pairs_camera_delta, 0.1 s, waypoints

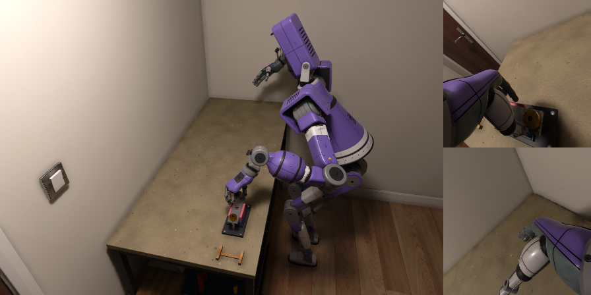R 233 -402 1851, -52 81 -26, -50 -5 87, 96, tips 15 -12 123, 21 106 124, 4 106 125, -13 107 122. L 59 215 1272, 6 83 55, 91 -27 31, 31, tips 12 -13 124, 15 -76 126, 7 -43 74, -10 -40 66. Base. Camera 975, -5 -83 -56

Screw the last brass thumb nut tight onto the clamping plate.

R: position x=-1 y=+0 z=+0 | L: position x=-25 y=-3 z=+5 rotation rx=+0.3 ry=+0.1 rz=+0.6 grip=-11 thumb thumb_x=+4 thumb_y=-11 thumb_z=+0 index index_x=+0 index_y=-1 index_z=+0 middle middle_x=+0 middle_y=+0 middle_z=-1 ring ring_x=+0 ring_y=+0 ring_z=-1 | base forward=+0 left=+0 turn_left=+0.0
